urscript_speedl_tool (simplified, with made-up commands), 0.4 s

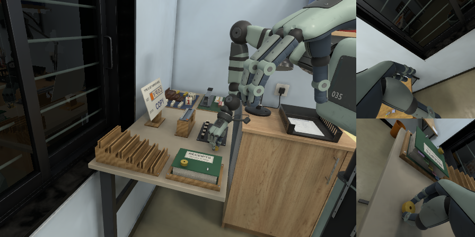R 200 479 826, 0 100 1, -67 0 -74, 9, tips 13 24 104, 13 55 105, 5 36 58, -9 34 52. L 132 70 254, 0 100 0, 99 0 15, 81, tips 13 10 103, 18 -89 104, 3 -89 105, -11 -90 102. Base. Camera 1315, 3 40 92, 100 -8 0

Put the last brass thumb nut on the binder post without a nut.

right: speedl(in_tool([0.001, 0.001, -0.009, 0.00, 0.00, 0.00]), a=5)
right: rq_move(255)
right: set_thumb([0.000, 0.000, 0.000])
right: set_index([0.000, 0.000, 0.000])
right: set_middle([0.000, 0.000, -0.008])
right: set_ring([0.000, 0.003, -0.008])
left: speedl(in_tool([0.000, 0.000, 0.000, 0.00, 0.00, 0.00]), a=5)
left: rq_move(0)
left: set_thumb([0.000, 0.000, 0.000])
left: set_index([0.000, 0.000, 0.000])
left: set_middle([0.000, 0.000, 0.000])
left: set_ring([0.000, 0.000, 0.000])
set_base([0.000, 0.000, 0.000])
